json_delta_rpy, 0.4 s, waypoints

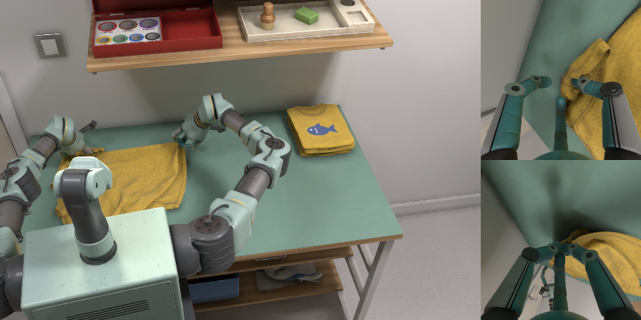R 676 -249 865, 37 39 -84, -84 52 -13, 1, tips 0 -6 147, 2 7 147, -11 4 141. L 790 108 811, 54 -5 -84, -50 -82 -27, 37, tips 0 28 146, 22 -13 146, -22 -13 146. Base. Camera -563 -117 1993, 69 -19 -70, -25 -97 1

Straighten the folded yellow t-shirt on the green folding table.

{"right": {"position": {"x": 0.0, "y": -0.2, "z": 0.0}, "grip": 0.17, "thumb": {"thumb_x": 0.0, "thumb_y": 26.3, "thumb_z": -18.2}, "index": {"index_x": -29.7, "index_y": -23.1, "index_z": -28.9}, "middle": {"middle_x": 18.2, "middle_y": -7.8, "middle_z": -11.7}}, "left": {"position": {"x": -3.8, "y": -0.7, "z": 13.6}, "rotation": {"roll": 0.3, "pitch": 0.6, "yaw": 0.0}, "thumb": {"thumb_x": 0.0, "thumb_y": 0.0, "thumb_z": 0.1}, "index": {"index_x": 0.0, "index_y": -0.1, "index_z": 0.1}, "middle": {"middle_x": -0.2, "middle_y": -0.2, "middle_z": 0.1}}}
